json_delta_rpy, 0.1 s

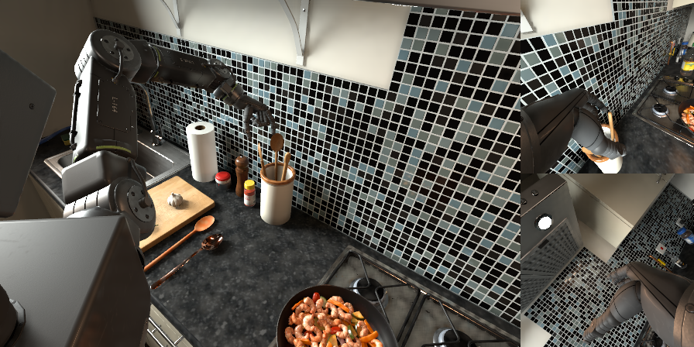R 555 -114 505, 11 98 15, 99 -12 4, 81, tips 13 -10 103, 18 89 104, 3 90 105, -11 90 102, -24 88 86. L 328 630 378, 18 -45 -87, -96 -29 -4, 40, tips 12 -3 105, 13 -75 105, 5 -36 62, -8 -34 55, -18 -34 49. Camera 255 -126 785, 8 81 -59, 100 -8 2

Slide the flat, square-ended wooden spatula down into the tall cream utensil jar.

{"left": {"position": {"x": -6.7, "y": -6.3, "z": 2.3}}}
